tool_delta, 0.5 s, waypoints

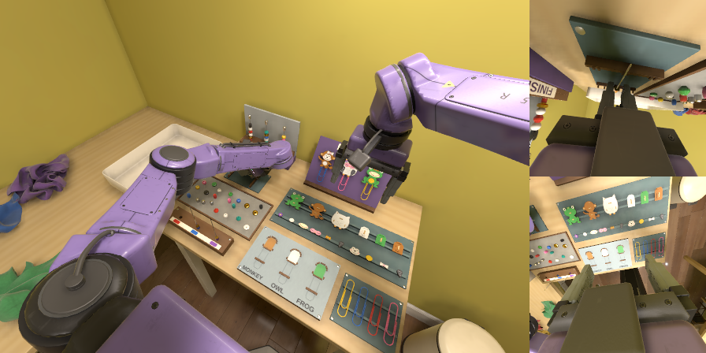R 199 367 312, 0 100 0, 85 0 -53, 94. L -81 634 614, -61 71 36, -51 0 -86, 16. Base. Camera 653, 0 74 68, 100 0 0

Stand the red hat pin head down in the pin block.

R500500500 L504501504500500500484 B500500500
